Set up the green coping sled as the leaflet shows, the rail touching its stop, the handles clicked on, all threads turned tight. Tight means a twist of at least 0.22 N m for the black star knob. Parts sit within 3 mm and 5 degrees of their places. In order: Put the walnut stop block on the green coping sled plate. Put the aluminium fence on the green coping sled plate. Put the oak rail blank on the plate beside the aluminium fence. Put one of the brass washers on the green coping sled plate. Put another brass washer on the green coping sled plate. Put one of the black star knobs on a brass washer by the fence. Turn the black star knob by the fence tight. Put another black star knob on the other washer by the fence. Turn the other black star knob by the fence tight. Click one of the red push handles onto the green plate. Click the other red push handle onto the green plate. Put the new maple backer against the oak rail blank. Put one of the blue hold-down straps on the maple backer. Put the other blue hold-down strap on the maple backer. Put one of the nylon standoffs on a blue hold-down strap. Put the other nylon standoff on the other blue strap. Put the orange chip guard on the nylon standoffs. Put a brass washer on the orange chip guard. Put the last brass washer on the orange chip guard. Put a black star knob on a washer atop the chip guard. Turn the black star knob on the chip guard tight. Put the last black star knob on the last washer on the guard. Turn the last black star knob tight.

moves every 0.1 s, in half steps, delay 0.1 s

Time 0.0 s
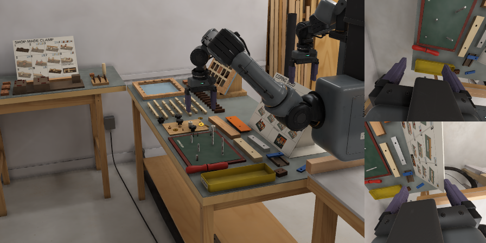C521 R628639722500600500596500529094e702557685 L518654683500600500596500529094e536576610

hold
R500498500 L500498500
R500494500e500492500 L500492500e500492500
R500486500e500484500 L500486500e500486500
R500478500e500478500 L500480500e500478500
R500472500e500472500 L500474500e500472500
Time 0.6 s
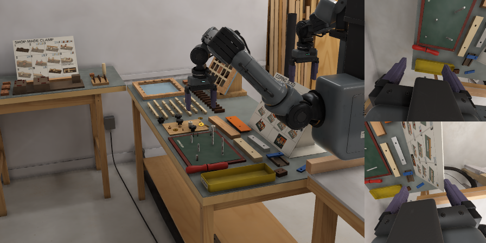C521 R628637722500600500596500529094e702554685 L518652683500600500596500529094e536573610

R500466500e501466502 L500466500e498466501
R500462500e500462500 L500460500e500462500
R500456500e501460497 L500454500e503458501
R500452500e499460496 L500452500e503456501
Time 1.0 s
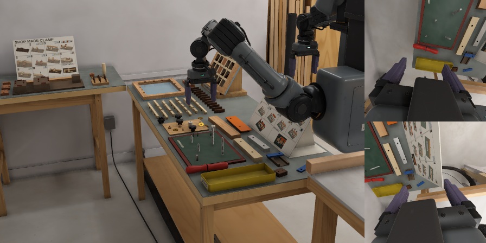C521 R628628722500600500596500529094e702545685 L518644683500600500596500529094e536564610

R500454500e501458497 L500454500e503458501
R500458500e499460498 L500458500e501458502
R500460500e500460500 L500460500e500460500
R500460500e500460500 L500460500e500460500
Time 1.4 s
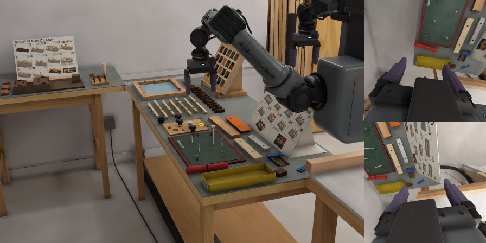C521 R628618722500600500596500529094e702536684 L518634683500600500596500529094e537555610

R500460500e500460500 L500460500e500460500
R500462500e501460502 L500462500e498462501
R500460500e500460500 L500462500e498460501
R500458500e500460500 L500460500e500458500
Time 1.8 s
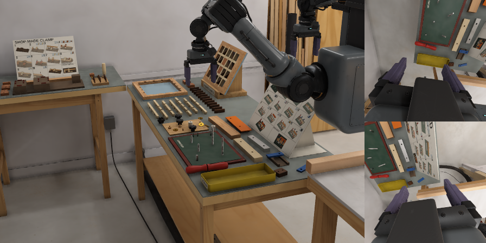C521 R628609722500600500596500529094e702527684 L518625683500600500596500529094e536546610

R500460500e500460500 L500460500e500460500
R500462500e500460500 L500462500e500460500
R500460500e500460500 L500460500e500460500
R500458500e500460500 L500458500e500460500
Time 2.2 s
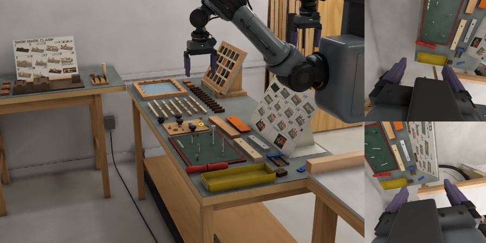C521 R628600722500600500596500529094e702518684 L518616683500600500596500529094e537537610

R500460500e500460500 L500460500e500460500
R500462500e498460501 L500462500e500460500
R500460500e500460500 L500458500e500460500
R500460500e500460500 L500458500e500460500
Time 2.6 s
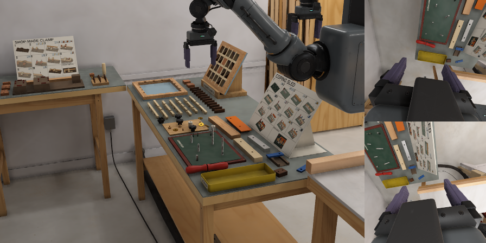C521 R628591722500600500596500529094e702509684 L518607683500600500596500529094e537528610

R500460500e500460500 L500462500e500460500
R500462500e498460501 L500464500e498460501
R500460500e500460500 L500460500e500460500
R500462500e500460500 L500460500e500460500
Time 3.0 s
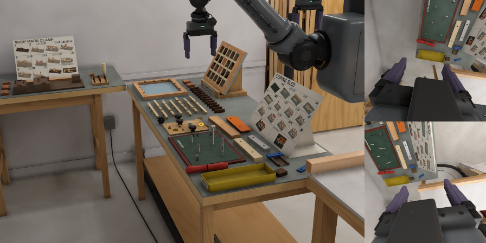C521 R628582722500600500596500529094e702500684 L518598683500600500596500529094e537519610

R500460500e500460500 L500460500e500460500
R500458500e500460500 L500458500e500460500
R500460500e500460500 L500462500e500462500
R500462500e500460500 L500462500e500460500
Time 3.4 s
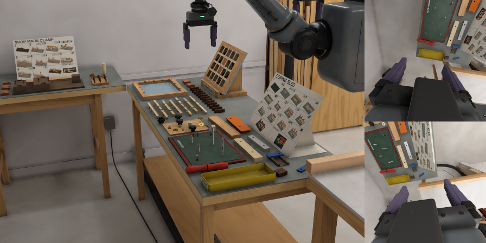C521 R628573722500600500596500529094e702491684 L518589683500600500596500529094e537510610

R500460500e500460500 L500460500e500460500
R500460500e500460500 L500458500e500460500
R500460500e500460500 L500460500e500460500
R500460500e500460500 L500460500e500460500
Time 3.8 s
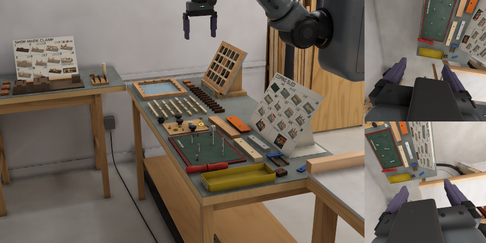C521 R628565722500600500596500529094e702482684 L518580683500600500596500529094e537501610

R500460500e500460500 L500460500e500460500
R500462500e498460501 L500462500e500460500
R500460500e500460500 L500460500e500460500
R500462500e499460503 L500462500e498462501
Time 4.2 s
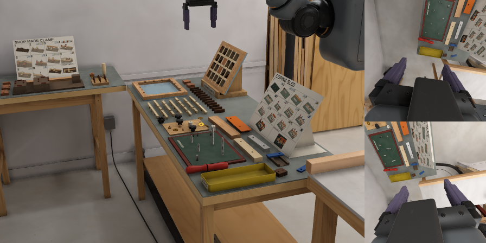C521 R628556722500600500596500529094e702474684 L518571683500600500596500529094e537492610

R500466500e501460504 L500468500e496464501
R500474500e499464506 L500474500e494468499
R500482500e499476503 L500480500e497476499
R500488500e500488500 L500488500e500488500
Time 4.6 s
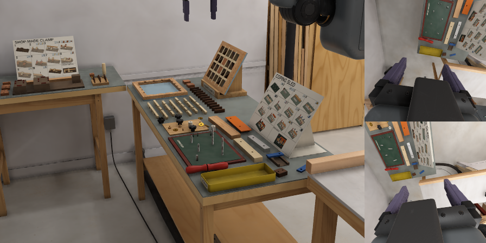C521 R628549722500600500596500529094e702466685 L518564683500600500596500529094e536485610

hold
hold
hold
hold
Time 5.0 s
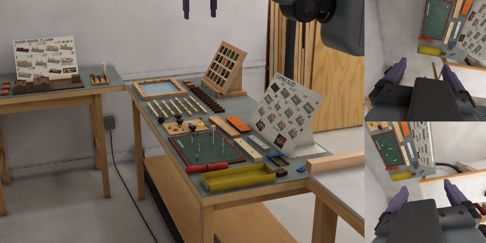C521 R628548722500600500596500529094e702466685 L518563683500600500596500529094e536485610

B501500502
B502501508
B505503516
B508506526
B510508535
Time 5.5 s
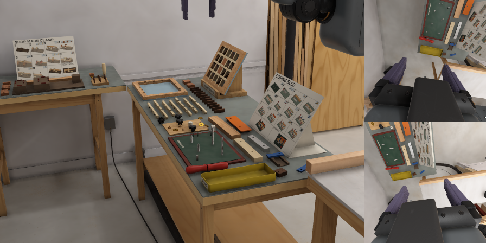C521 R623548722500600500595500532094e698466689 L515563679500600500595500533094e535485606

B513509543
B515510550
B517512558
B518513564
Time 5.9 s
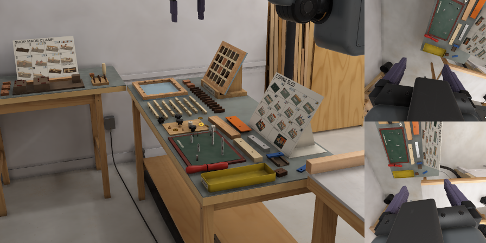C521 R605548721500600500589500546094e682466699 L503563663500600500589500546094e533485592

B520514568
B521515573
B522517576
B522517578
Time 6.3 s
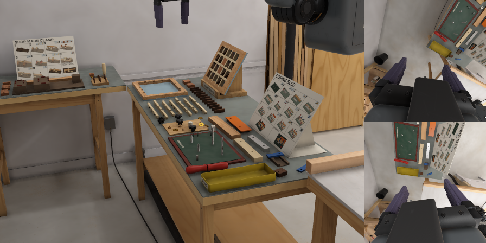C521 R576548714500600500577500564094e656466709 L490563635500600500577500564094e535485572

B523517579
B523517579
B522517579
B521516576
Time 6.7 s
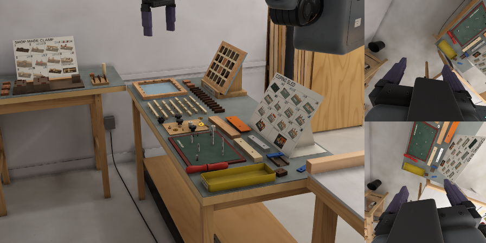C521 R547548699500600500559500581094e625466713 L483563601500600500559500581094e542485551

B521515572
B520514568
B518513563
B516512557
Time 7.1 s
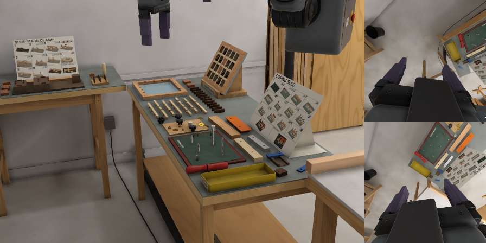C521 R525548679500600500540500592094e599466711 L484563570500600500540500592094e552485534

B515510550
B513509543
B510507534
B507505526
